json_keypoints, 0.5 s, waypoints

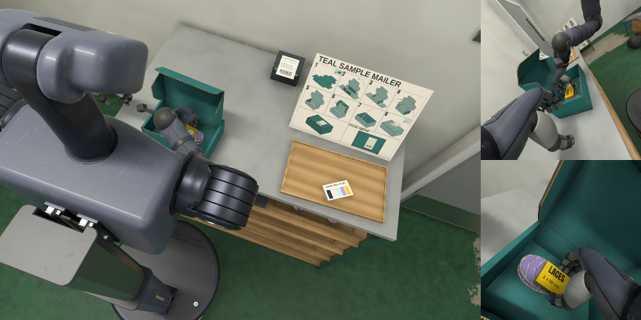R 443 57 862, 0 0 -100, 100 -7 0, 44, tips 15 13 124, 21 72 126, 4 72 125, -13 72 121, -28 67 109. L 398 271 960, 6 -27 -96, -23 93 -28, 60, tips 15 -9 125, 21 -84 125, 4 -84 125, -13 -85 121, -28 -87 109. Base. Camera -129 -268 1856, 46 7 -88, 32 -94 10
{"right": {"points": [443.4, 56.3, 981.9, 411.6, 58.9, 861.9, 475.2, 54.2, 861.9], "thumb": [15.4, 13.4, 124.4], "index": [21.0, 72.3, 125.7], "middle": [3.8, 72.0, 125.3], "ring": [-12.6, 72.2, 120.9], "little": [-27.7, 66.6, 109.1]}, "left": {"points": [390.0, 302.8, 1075.0, 388.8, 308.2, 948.6, 406.9, 233.2, 970.7], "thumb": [15.2, -9.0, 124.7], "index": [21.2, -84.2, 124.9], "middle": [3.5, -84.3, 125.3], "ring": [-12.5, -85.4, 121.4], "little": [-27.8, -87.4, 109.3]}, "base": [0.0, 0.0, 0.000]}

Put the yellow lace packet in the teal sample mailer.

{"right": {"points": [443.9, 56.4, 979.2, 409.5, 59.0, 859.5, 476.8, 54.0, 859.0], "thumb": [15.3, 10.7, 124.5], "index": [20.6, 74.6, 125.8], "middle": [3.7, 74.4, 125.3], "ring": [-12.6, 74.5, 120.9], "little": [-27.7, 69.1, 109.1]}, "left": {"points": [389.5, 302.1, 1074.8, 388.2, 307.5, 948.4, 406.4, 232.4, 970.5], "thumb": [15.5, -9.5, 124.6], "index": [21.2, -83.1, 125.0], "middle": [3.5, -84.5, 125.3], "ring": [-12.5, -85.5, 121.5], "little": [-27.1, -86.2, 109.5]}}
